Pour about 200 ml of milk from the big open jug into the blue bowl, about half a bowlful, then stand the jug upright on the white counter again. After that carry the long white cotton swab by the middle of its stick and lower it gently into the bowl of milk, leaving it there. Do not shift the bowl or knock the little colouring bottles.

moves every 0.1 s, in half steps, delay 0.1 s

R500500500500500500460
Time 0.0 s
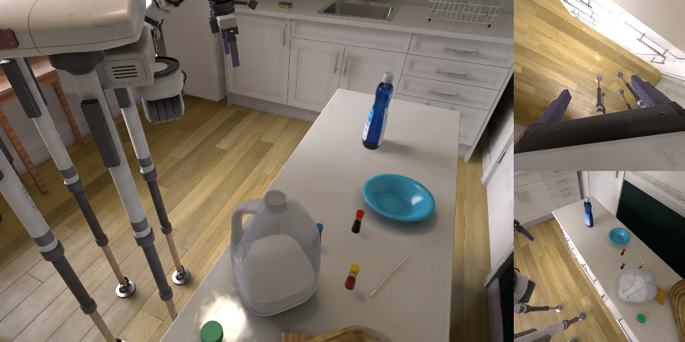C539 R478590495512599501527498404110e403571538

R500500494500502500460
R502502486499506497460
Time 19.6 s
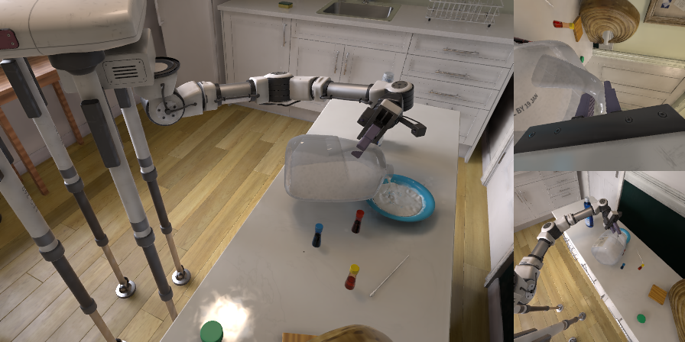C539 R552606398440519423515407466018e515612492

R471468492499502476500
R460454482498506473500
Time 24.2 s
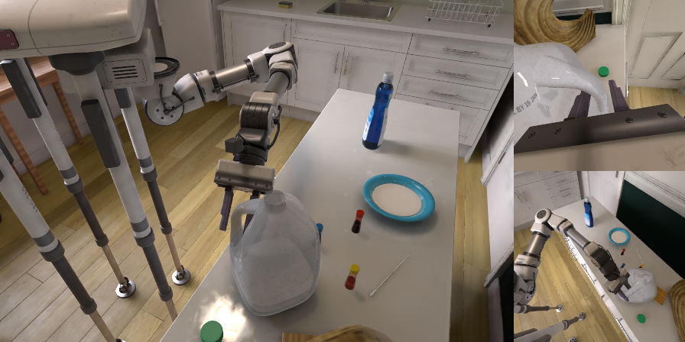C539 R486619351480558421402493520034e515588486

R500502500
hold
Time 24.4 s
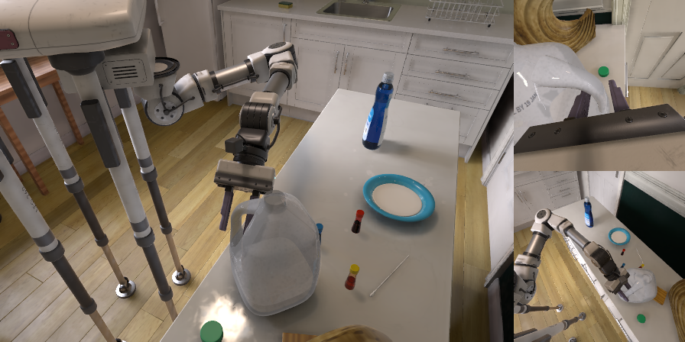C539 R486619351480558421402493520034e515588487

R500502500
hold
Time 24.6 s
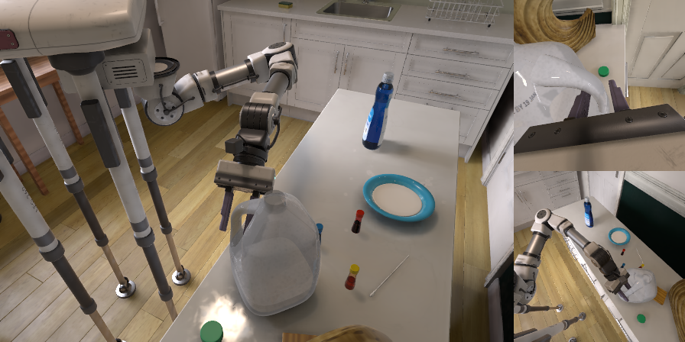C539 R486619351480558421402493520034e515588486

hold
R501496503
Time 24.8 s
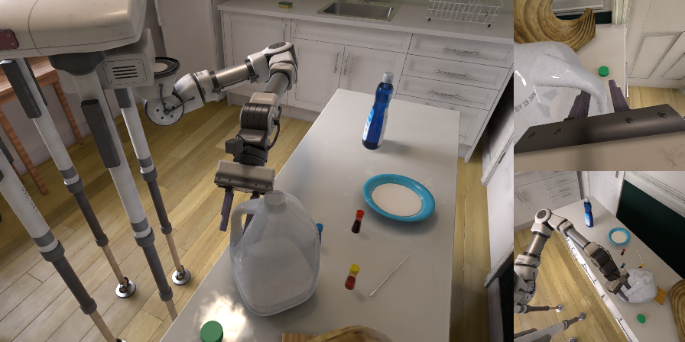C539 R486619351480558421402493520034e515588486

R503492508
R506488517
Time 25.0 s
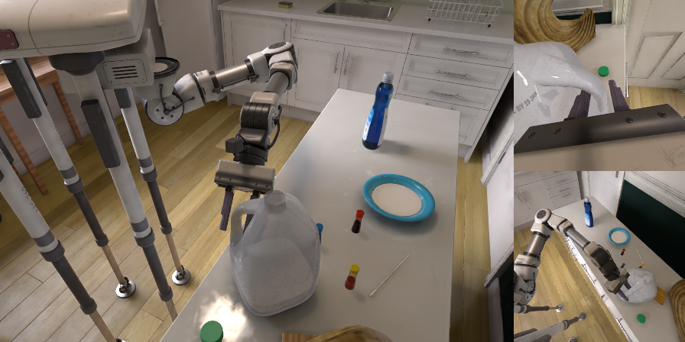C539 R487619352480558421402493520034e515588487

R507482526
R511468543
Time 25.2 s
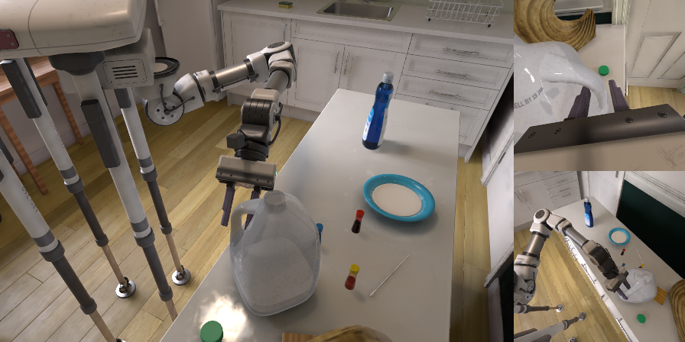C539 R487617354480558421402493520034e514588489

R516458556
R529454568503504499500
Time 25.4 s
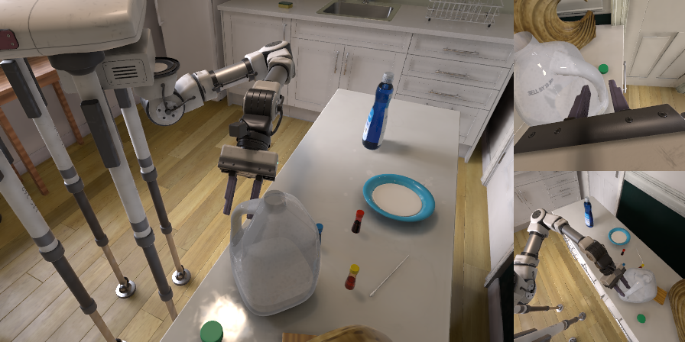C539 R489612361481558421402494519034e511590496

R544456572503508497500
R570474556503510497500
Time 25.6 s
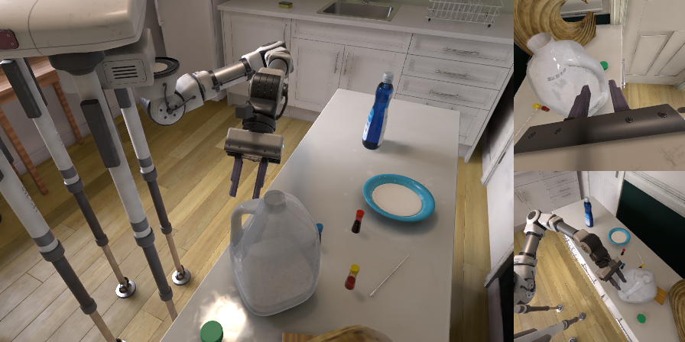C539 R492608367480559422402494521034e510591499

R590496534503512497500
R600516508506512496500
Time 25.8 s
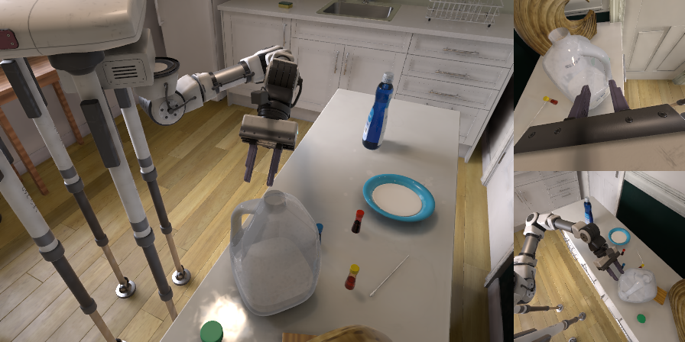C539 R500606373477560423403495525034e509596504

R601528489506512496500
R598536477504510495500
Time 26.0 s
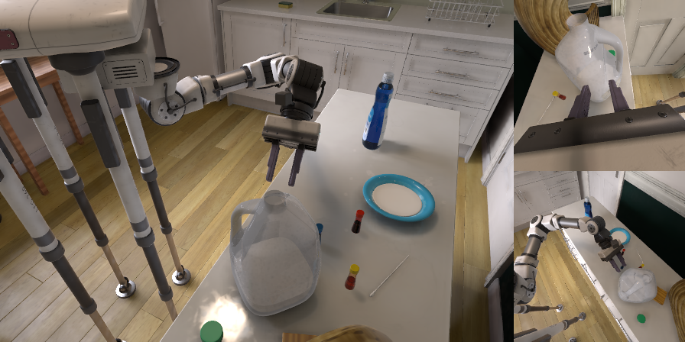C539 R511608373475562426404496529034e510600502

R596540472504510495500
R593542466504510495500
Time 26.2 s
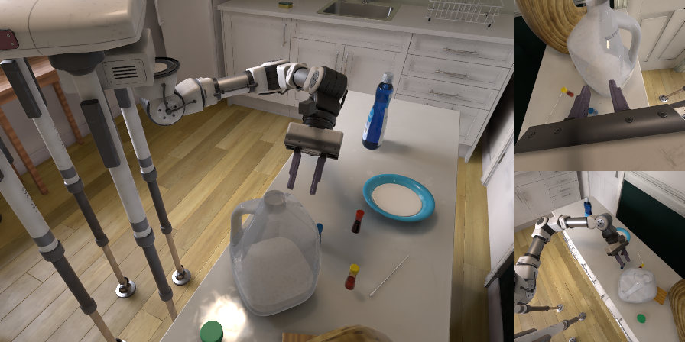C539 R522612370472563428406497533034e513603496

R591542461504508495500
R590542459504508495500
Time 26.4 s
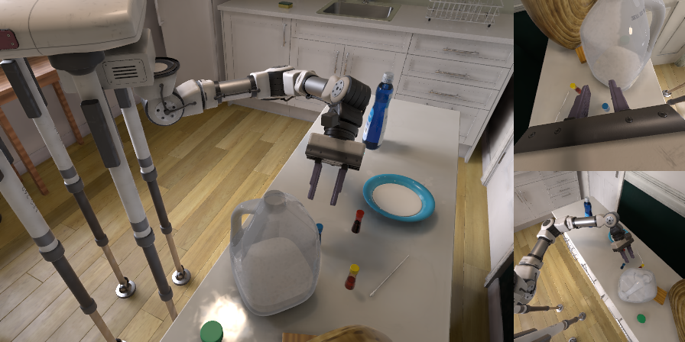C539 R532617367470565430407497537034e516605489

R590544459504508495500
R588548458504508495500
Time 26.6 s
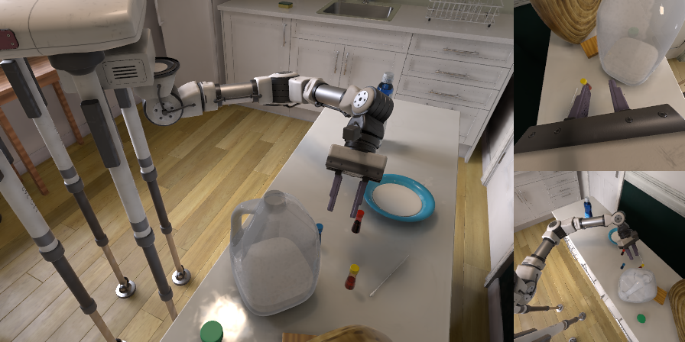C539 R542621363468566432409498541034e518607481

R586550457504508495500
R584554458504508495500
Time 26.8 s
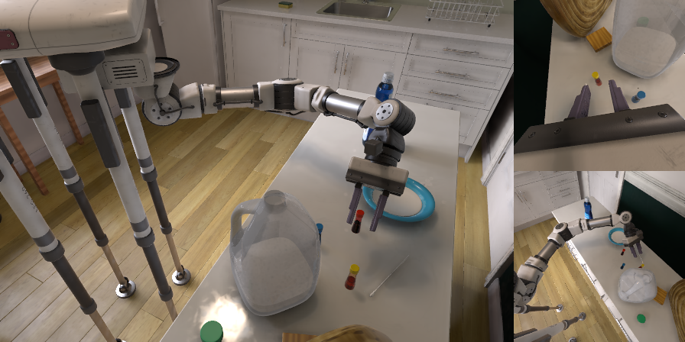C539 R551627358467567434410498544034e520608472

R578560460504508495500
R562564469502506494500
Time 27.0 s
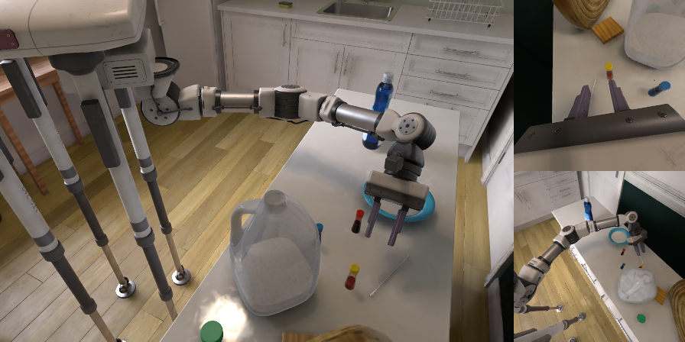C539 R560633354465569436412499547034e521608461

R544562477502504494500
R527550487501504496500
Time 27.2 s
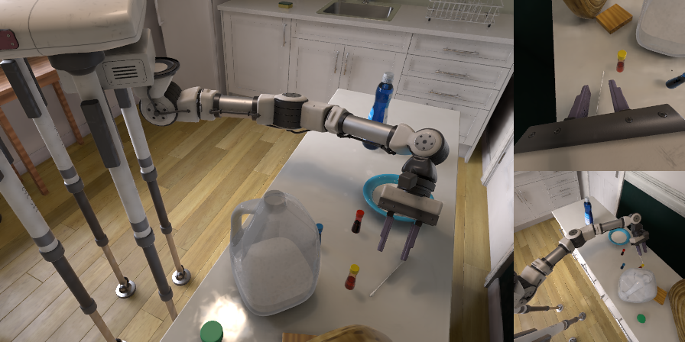C539 R566640351464569438413499549034e520609450

R511534494
R503516499503500499500
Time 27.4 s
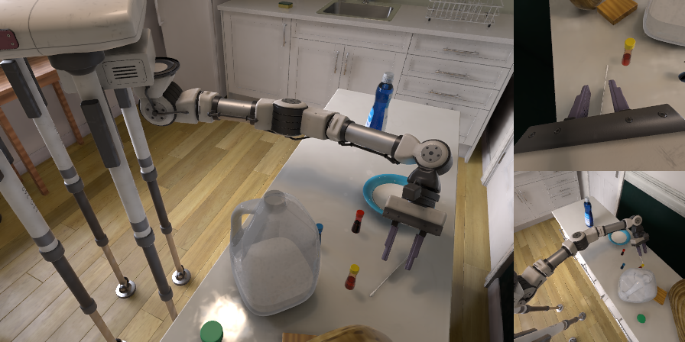C539 R568645350464570438414500551034e519610443

hold
hold
